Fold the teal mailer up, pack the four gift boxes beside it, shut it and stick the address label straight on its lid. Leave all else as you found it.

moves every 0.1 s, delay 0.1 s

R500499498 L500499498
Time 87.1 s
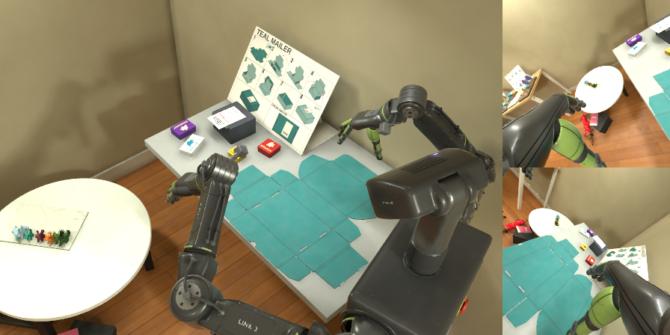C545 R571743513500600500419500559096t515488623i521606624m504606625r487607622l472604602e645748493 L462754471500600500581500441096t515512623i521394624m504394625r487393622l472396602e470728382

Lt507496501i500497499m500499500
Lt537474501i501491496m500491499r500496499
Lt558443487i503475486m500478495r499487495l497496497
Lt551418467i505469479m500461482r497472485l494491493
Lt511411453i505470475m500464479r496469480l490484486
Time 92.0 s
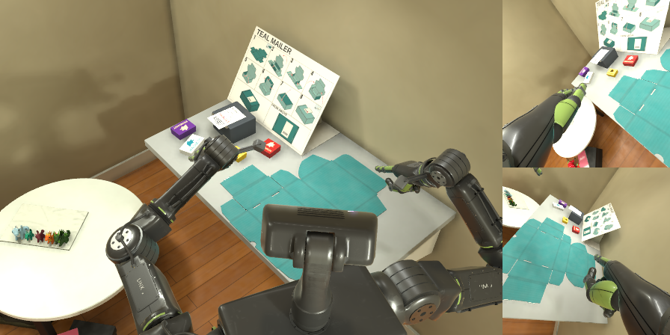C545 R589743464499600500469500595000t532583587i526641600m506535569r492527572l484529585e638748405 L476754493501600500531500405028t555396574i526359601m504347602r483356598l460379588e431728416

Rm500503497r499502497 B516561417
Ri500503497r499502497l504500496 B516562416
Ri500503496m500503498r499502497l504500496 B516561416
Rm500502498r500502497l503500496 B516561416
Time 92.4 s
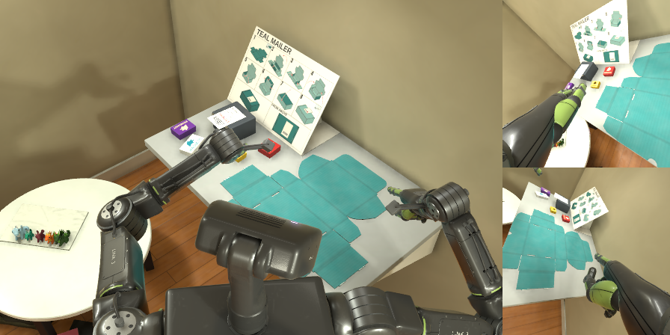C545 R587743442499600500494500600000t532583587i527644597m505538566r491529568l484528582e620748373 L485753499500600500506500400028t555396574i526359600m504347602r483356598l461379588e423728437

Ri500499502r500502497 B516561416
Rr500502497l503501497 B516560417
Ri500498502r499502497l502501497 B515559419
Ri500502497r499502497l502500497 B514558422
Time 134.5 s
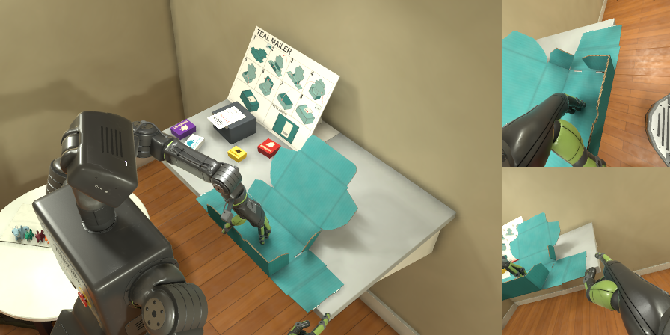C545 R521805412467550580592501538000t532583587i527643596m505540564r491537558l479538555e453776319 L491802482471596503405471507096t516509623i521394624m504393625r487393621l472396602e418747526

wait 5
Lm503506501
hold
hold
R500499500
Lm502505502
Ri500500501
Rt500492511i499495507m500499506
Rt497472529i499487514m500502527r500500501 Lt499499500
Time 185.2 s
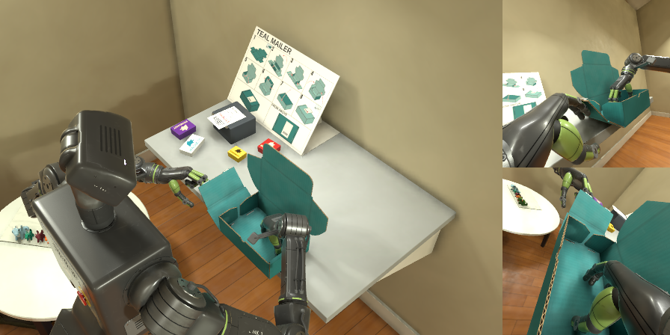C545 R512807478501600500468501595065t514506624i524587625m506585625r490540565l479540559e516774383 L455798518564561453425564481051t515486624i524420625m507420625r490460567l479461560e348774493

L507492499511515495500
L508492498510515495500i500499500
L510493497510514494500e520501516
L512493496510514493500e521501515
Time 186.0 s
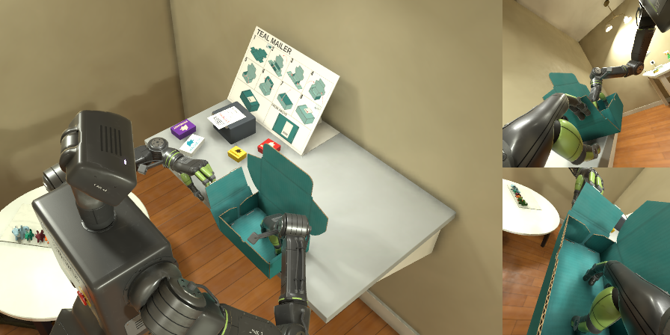C545 R512807478501600500468501595065t514506624i524587625m507585625r490540565l479540559e516774383 L463792515554565447443575533052t515486624i524419625m506420625r490460567l479461560e366775506

L520491487508513496500
L526490480508512498500
L528492474507508502500
L528496471506504504500
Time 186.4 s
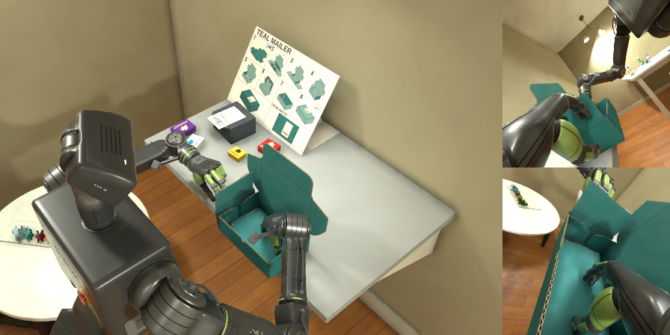C545 R512807478501600500468501595065t514506624i524587625m507585625r490540565l479540559e516774383 L472789508547569445455572552052t515486624i524420625m506420625r490460567l479461560e377776510

L525503471505501505500e512502501
L523509473506500505500i500498500
L516510481509500507500
L509507490512500510500m500498501
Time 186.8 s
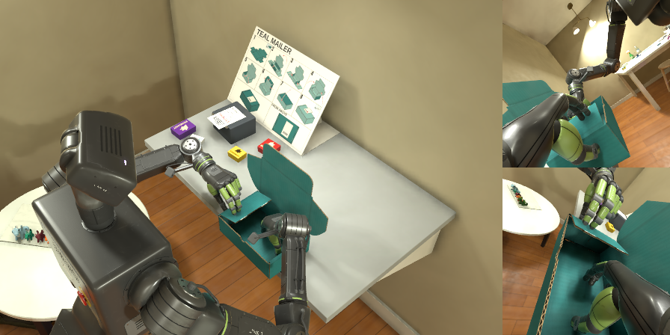C545 R512807478501600500468501595065t514506624i524587625m507585625r490540565l479540559e516774383 L481791497540577451451563560051t515486624i524420625m506420625r490460567l479461560e384777510

L505505494514499512500
L505505494514499512500
L504503496508500508500
hold
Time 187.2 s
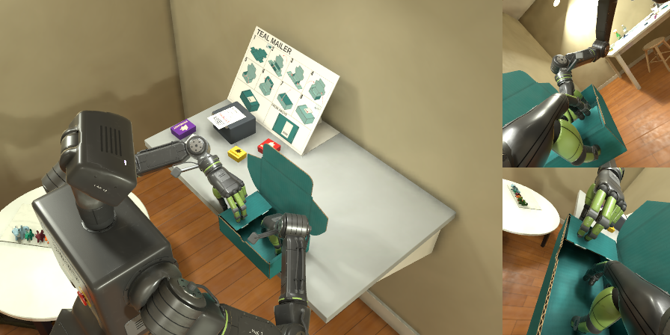C545 R512807478501600500468501595065t514506624i524587625m507585625r490540565l479540559e516774383 L483793495527591468442542570054t515489624i524420625m506419625r490460567l479461560e387773515

L501501499500500500500t500497500
Lt500496500
L500502499501500501500t500498500i500505500
L500504499505500505500t500499500
L500506500509500508500i500505500
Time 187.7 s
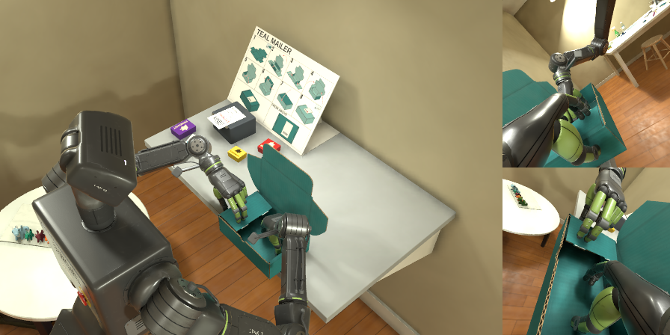C545 R512807478501600500468501595065t514506624i524587625m507585625r490540565l479540559e516774383 L483794495526592469441540570054t515488624i524420625m506419625r490460567l479461560e388772516

L500507500512500511500t500493500i500502500m500503499r500500499l500500499
L500507500514500512500t500492500i500502500m500504499r500500498l500500498
L501508499514500512500t500492499i500503500m500504499r500500497
L501510499514500512500t500494499i500504500m500504500l501499498
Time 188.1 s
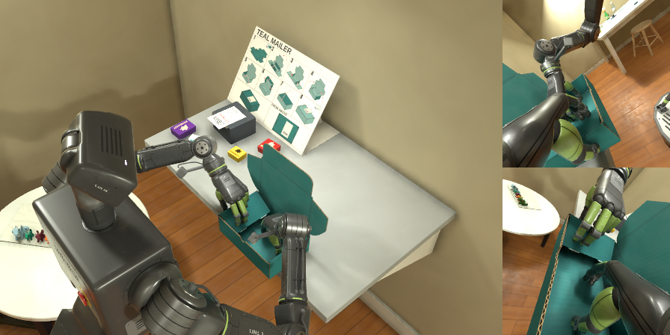C545 R512807478501600500468501595065t515506624i524587625m507585625r490540565l479540559e516774383 L482797496512598486437518575046t515484624i524423625m506421625r490460566l478461559e392768519

L501511499514500512500t500495499i500504500m500504500r500499498
L500511499514500512500i499504500m500504500
L500510500514501511500t500496500i499504500m500503500l500500499
L500508500513501510500t500496500i500504500m500503500
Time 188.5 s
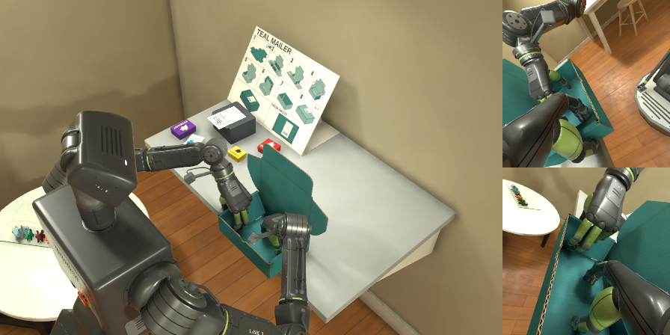C545 R512807478501600500468501595065t515506624i524587625m507585625r490540565l479540559e516774383 L482801497493600507436491576036t515478623i524427625m506426625r490459563l479460557e400766520

L500505501512500510500m500503500
L499503501510499509500t500497500i500504500m500503500
L499500501508500506500t500497500m500503500
L498500503505500504500
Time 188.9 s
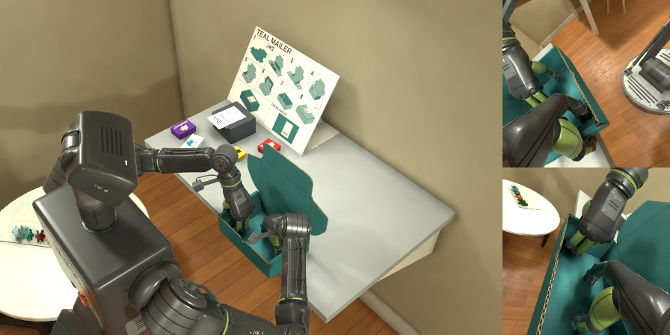C545 R512807478501600500468501595065t515507624i524587625m507586625r490540565l479540559e516774383 L481804497479595524439469573030t515475624i524430625m506429625r490459563l479460557e408764520

L497501503503500503500t500496499i500505499
L497501503m500505499
Lm500506499
L497501503
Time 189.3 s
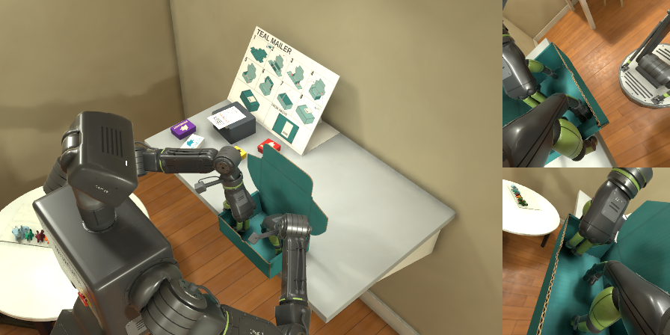C545 R513807478501600500468501595064t515507624i524587625m507586625r490540565l479540559e516774383 L481803498477593528440464571032t516474623i524429626m506427625r490459563l479460557e409763520

hold
hold
hold
L497502503498500499500
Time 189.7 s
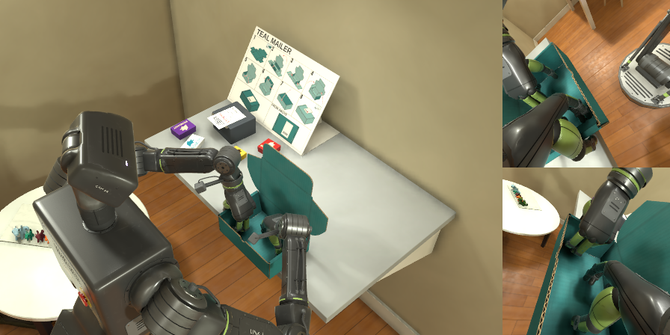C545 R513807478501600500468501595064t515507624i524587625m507586625r490540565l479540559e516774383 L481803498477593528440464571031t516474623i524429625m507427625r490459563l479460557e409763520

L496502504497500498500t500499500i499506499
L496502504498500499500
Lt500499500i499505499m500505499
hold
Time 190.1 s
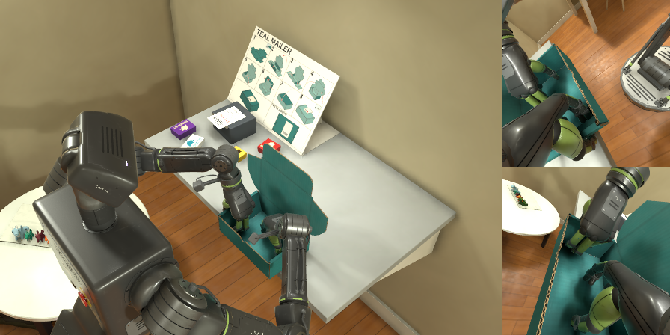C545 R513807478501600500468501595064t515507624i524587625m507586625r490540565l479540559e516774384 L481803498479595525439468573030t516473623i524429625m507427625r490459563l479460557e407763520

hold
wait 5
L500502499i500504499m500504499
L503503495t500503501i500502500m500502500r500500501l500500501
L503502496t500506501i500498500m500499500r500500502l500500502
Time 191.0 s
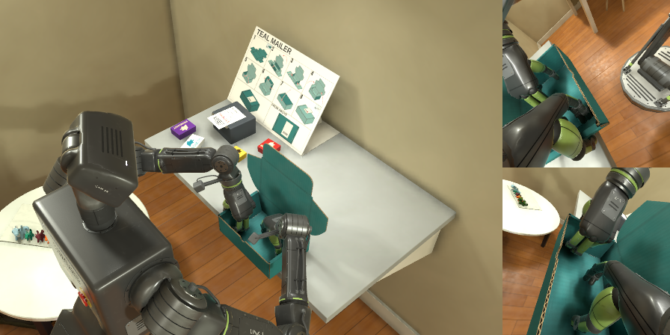C545 R512807478501600500468501595065t515507624i524587625m507586625r490540565l479540559e516774384 L481803497479595525439467572029t515474623i524430625m507429625r490459563l479460557e408764520

L502501497t500505501i500496501m500497501
Lt500504500i500496500m500497500r500500502l500500502
Lt500502500i500497500
Lr500501501
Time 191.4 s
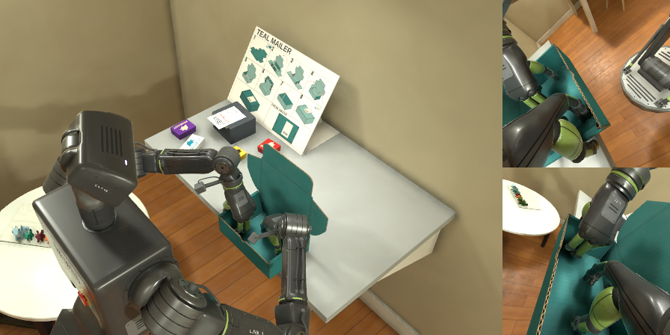C545 R512807478501600500468501595065t515506624i524587625m507585625r490540565l479540559e516774384 L482804497479595525439467572039t515481624i524427625m507427625r490459565l478460559e409764520

Lt500496500i500501500m500501500
Lt501484497i499508499m499507498r500500498l501500499
L500500500t502472493i499514497m499513496r500500497l501500497
Lt503470491i498515496m499516495
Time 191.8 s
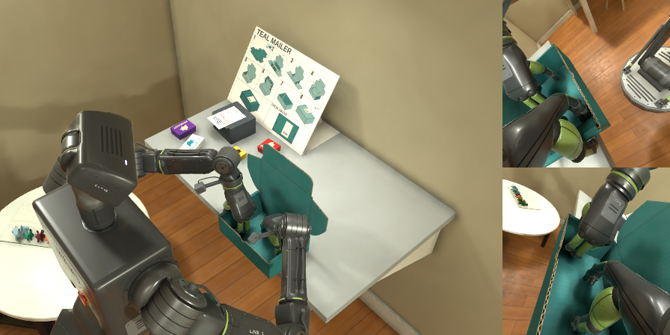C545 R512807478501600500468501595065t515506624i524587625m507585625r490540565l479540559e516774383 L482804497479595525439467573034t515476623i524428625m506427625r490460565l479460559e409764520

Lt502474492i499514497r500500497
L501500499t502475492i499512497m500513496r500500497l500500498
L501499499i499509498m500510497l500500498
L501499499t502474491i499510497m500510497r500500497l500500498
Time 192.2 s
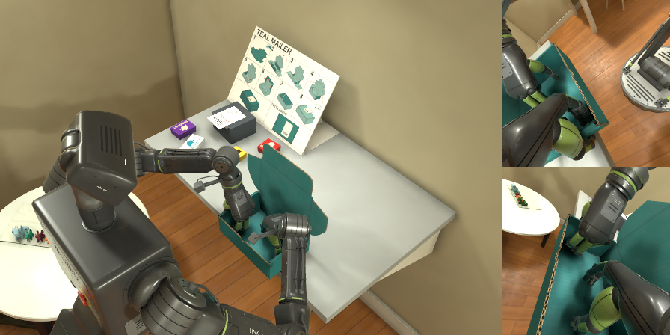C545 R512807478501600500468501595065t515506624i524587625m507585625r490540565l479540559e516774383 L481804498479595524439468572018t516470623i523437624m506436623r491460561l479460556e408764520

L500499499t502474490l500499498
L500499499i499510497m500509497r499499497l500499498
L500500499t502474490m500509497l500499498
L500500499i499508498l500499498
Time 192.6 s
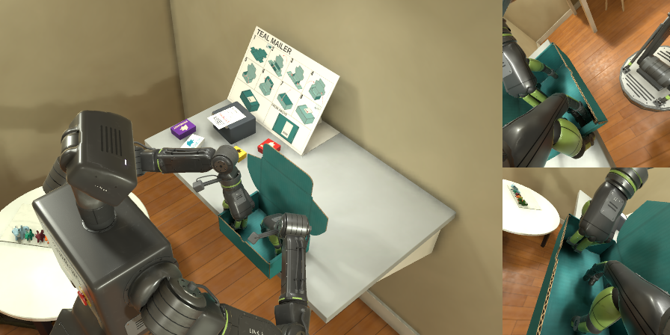C545 R512807478501600500468501595065t515506624i524587625m507585625r490540565l479540559e516774383 L481804498478594525439467572009t515466622i523442623m506441622r490459559l479459553e407764520

L500499500t502475490r500499498
Lt503475490m499504499
Lm499505499
L500500500i499506498r500500498l500500499
Lr500500498
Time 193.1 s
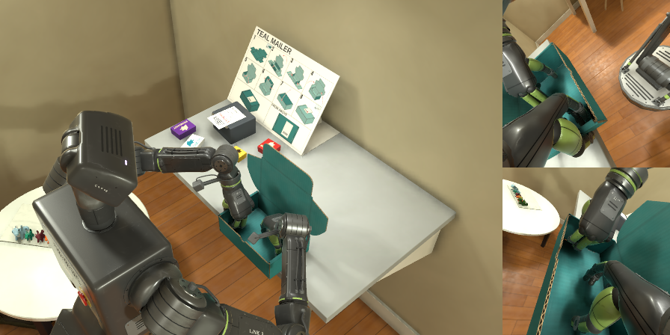C545 R512807478501600500468501595065t515506624i524587625m507585625r490540565l479540559e516774383 L480804499478594525440467573006t515464622i523444623m506443623r490457558l478458552e407763521

Lt502476490
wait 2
L501499499501499500500t501486495i500504499m500503499r500500499
L502496498502499501500t500499500i500501500m500501500r500501500
L502492498500500499500t500502500i500498500m500498500r500500501
L501488499496500496500t500502500i500498500m500498500r500500501
